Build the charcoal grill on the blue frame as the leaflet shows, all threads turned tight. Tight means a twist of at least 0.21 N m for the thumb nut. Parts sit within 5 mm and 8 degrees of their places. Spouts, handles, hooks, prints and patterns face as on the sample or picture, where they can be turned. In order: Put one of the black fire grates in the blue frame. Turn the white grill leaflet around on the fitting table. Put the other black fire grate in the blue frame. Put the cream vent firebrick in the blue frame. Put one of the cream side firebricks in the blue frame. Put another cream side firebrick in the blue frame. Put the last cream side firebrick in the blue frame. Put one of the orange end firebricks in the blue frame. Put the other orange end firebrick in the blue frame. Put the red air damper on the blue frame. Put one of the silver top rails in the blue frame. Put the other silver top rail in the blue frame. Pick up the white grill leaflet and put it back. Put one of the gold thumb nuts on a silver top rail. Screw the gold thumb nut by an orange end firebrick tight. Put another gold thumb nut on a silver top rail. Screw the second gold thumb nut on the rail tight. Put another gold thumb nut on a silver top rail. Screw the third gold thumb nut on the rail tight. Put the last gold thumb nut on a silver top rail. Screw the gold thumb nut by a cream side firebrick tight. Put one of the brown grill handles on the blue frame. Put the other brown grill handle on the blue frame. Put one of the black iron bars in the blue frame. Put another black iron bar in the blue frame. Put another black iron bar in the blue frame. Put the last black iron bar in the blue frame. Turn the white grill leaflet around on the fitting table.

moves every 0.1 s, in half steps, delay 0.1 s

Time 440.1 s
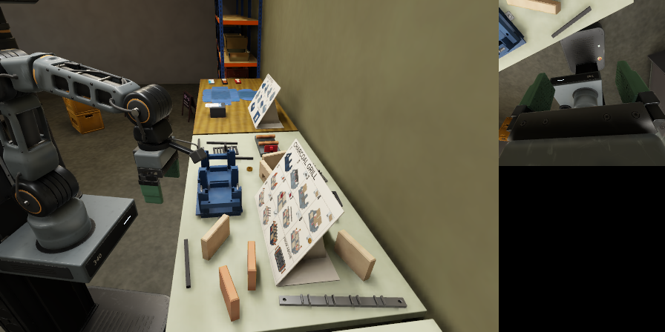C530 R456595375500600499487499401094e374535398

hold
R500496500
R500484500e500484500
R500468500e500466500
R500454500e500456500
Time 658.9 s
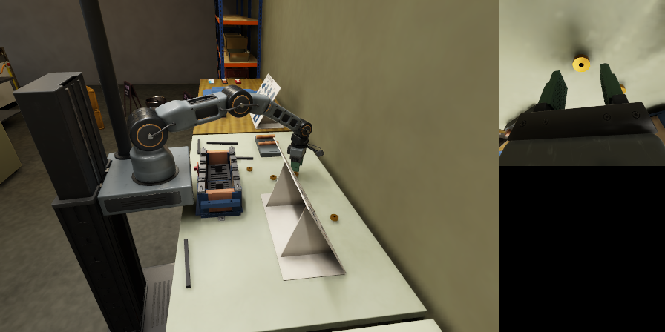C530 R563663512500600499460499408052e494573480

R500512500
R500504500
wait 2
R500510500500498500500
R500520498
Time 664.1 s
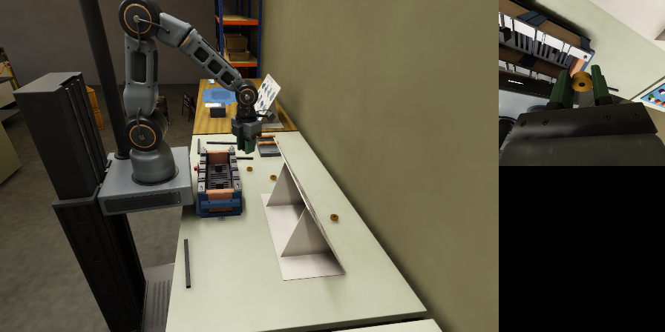C530 R503611452500600500570500429029e435509448

R473572473498484500500
R482574481498488500500
R487572487500492500500
R494560492
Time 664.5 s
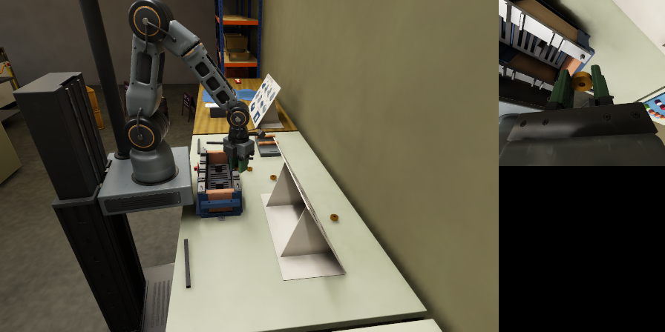C530 R498626447500600500578500437029e442510447

R497544495
R498530498
R498522500
R498512500
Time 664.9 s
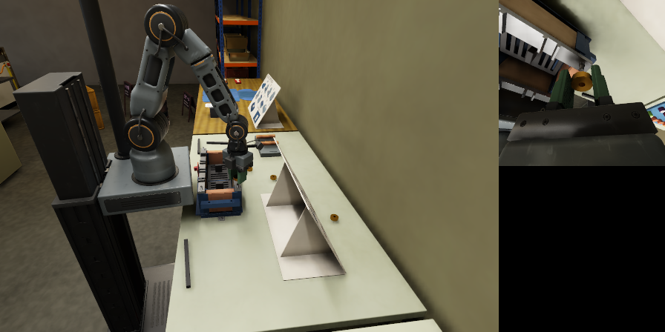C530 R497636446500600500578500438029e451513446

hold
R500500500500498500500
hold
hold
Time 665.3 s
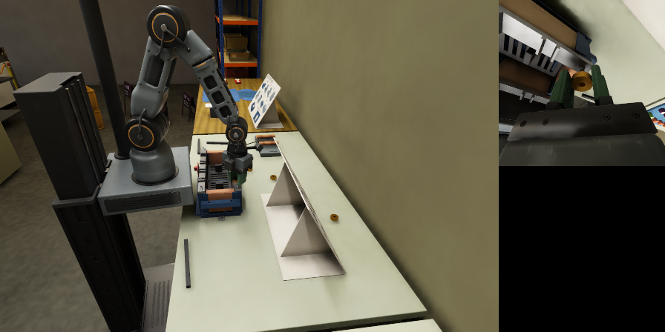C530 R497637446500600500579500438029e453514446

hold
R500504500
R500508500498502500500
R502510500
R500512500
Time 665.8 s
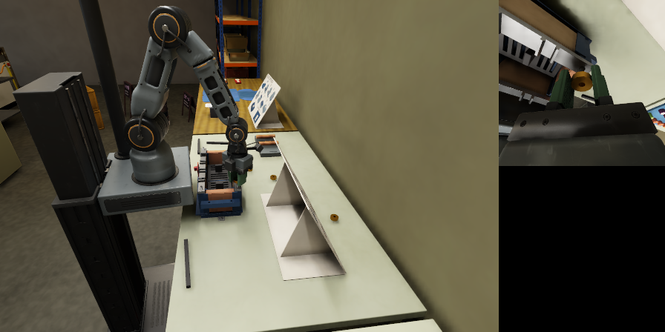C530 R497638446500600500579500438029e454514447

R500512500
R500510500
R500510500
R500510500
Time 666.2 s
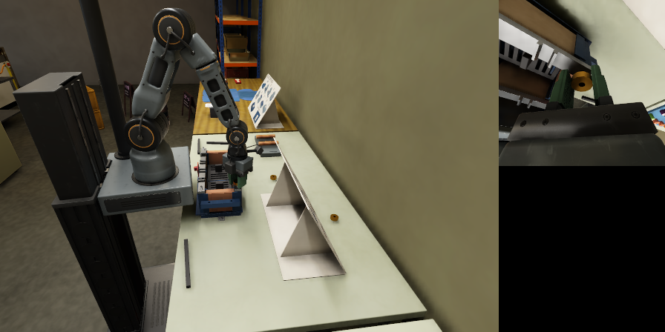C530 R497640446500600500578500438029e456515447

R500506500
hold
hold
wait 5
R500500500500528500500
